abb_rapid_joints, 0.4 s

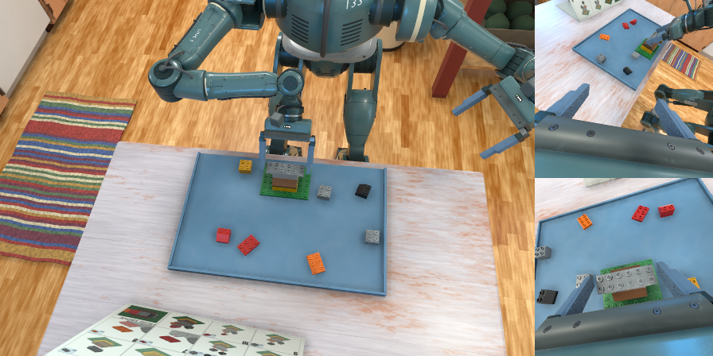R joints 80 29 -87 126 -141 96 92, 449 -56 848, 67 2 -74, 3 -100 0, 106. L joints 12 61 28 111 -69 99 -35, 380 348 977, 33 -69 -64, -90 -44 1, 110. Torso joints 262. Base. Camera 974 49 1735, -48 -14 -87, -18 98 -6
T_ROB_R: MoveAbsJ [79.5,28.5,-87.3,126.1,-140.9,96.2,91.9], vmax, fine, tool0;
T_ROB_R: g_MoveTo 105.7;
T_ROB_L: MoveAbsJ [12.0,60.7,28.0,111.0,-69.5,99.4,-35.4], vmax, fine, tool0;
T_ROB_L: g_MoveTo 110.0;
Set_torso [262.3];
Set_base [0.0,0.0,0.0];

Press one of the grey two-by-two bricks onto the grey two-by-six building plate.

T_ROB_R: MoveAbsJ [80.0,28.6,-86.3,126.2,-139.6,96.4,91.6], vmax, fine, tool0;
T_ROB_R: g_MoveTo 109.7;
T_ROB_L: MoveAbsJ [11.9,60.7,28.0,111.0,-69.5,99.4,-35.5], vmax, fine, tool0;
